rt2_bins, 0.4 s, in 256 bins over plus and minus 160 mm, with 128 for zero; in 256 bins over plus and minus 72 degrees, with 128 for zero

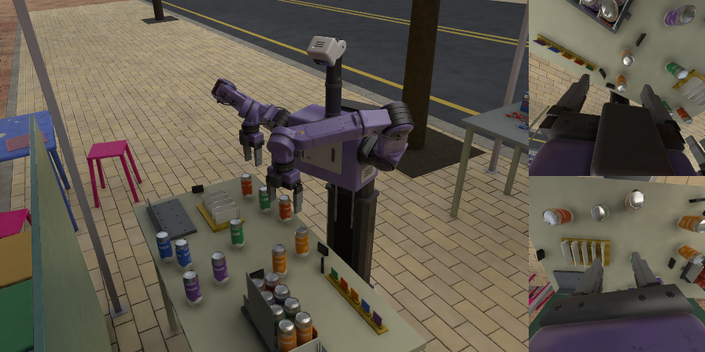R 316 -184 303, 0 0 -100, 11 99 0, 52. L 502 139 331, 0 0 -100, 0 -100 0, 94. Base. Camera 1323 878 1057, -62 -62 -49, -68 73 -6

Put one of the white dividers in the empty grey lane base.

0 168 144 100 128 128 68 200 128 128 128 128 128 128 0 128 128 128
